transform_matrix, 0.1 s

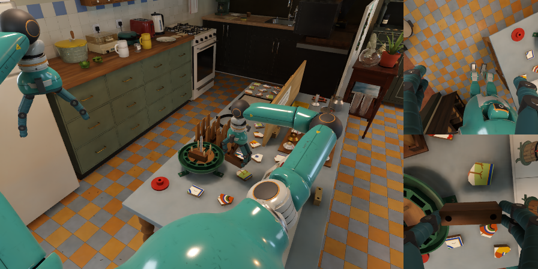R 437 -424 121, 0 0 -100, -95 -30 0, 83, tips 0 -50 146, 12 50 147, -12 50 147. L 486 168 454, 0 0 -100, 0 -100 0, 126, tips 0 75 145, 12 -74 147, -12 -74 147. Base. Camera -195 126 803, 70 -43 -57, -51 -86 1
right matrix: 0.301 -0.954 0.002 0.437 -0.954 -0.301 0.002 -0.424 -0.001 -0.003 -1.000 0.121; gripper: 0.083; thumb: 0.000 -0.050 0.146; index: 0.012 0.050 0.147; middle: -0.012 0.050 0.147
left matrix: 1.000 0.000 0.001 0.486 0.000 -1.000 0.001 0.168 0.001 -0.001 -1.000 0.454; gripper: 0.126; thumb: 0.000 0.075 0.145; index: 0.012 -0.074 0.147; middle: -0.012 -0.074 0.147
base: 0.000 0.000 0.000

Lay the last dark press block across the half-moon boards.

right matrix: 0.346 -0.938 0.000 0.480 -0.938 -0.346 0.003 -0.426 -0.003 -0.002 -1.000 0.144; gripper: 0.068; thumb: 0.000 -0.037 0.146; index: 0.012 0.039 0.147; middle: -0.012 0.039 0.147
left matrix: 1.000 0.000 0.002 0.486 0.000 -1.000 0.000 0.168 0.002 0.000 -1.000 0.454
